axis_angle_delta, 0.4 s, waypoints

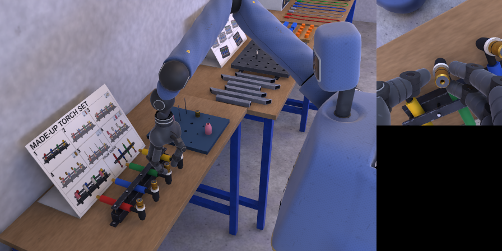R 565 120 86, 1 2 -100, 42 91 2, 23, tips 0 -24 176, 15 22 178, -15 21 178. Base. Camera -79 963 998, 45 -68 -58, -86 -52 -5

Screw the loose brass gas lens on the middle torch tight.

position: 0.2 0.0 0.1; rotation: -0.02 0.00 1.00 44.5; gripper: 2.8; thumb: 0.0 -0.2 0.0; index: 0.0 0.2 0.0; middle: 0.0 0.3 0.0
base: 0.0 0.0 0.0
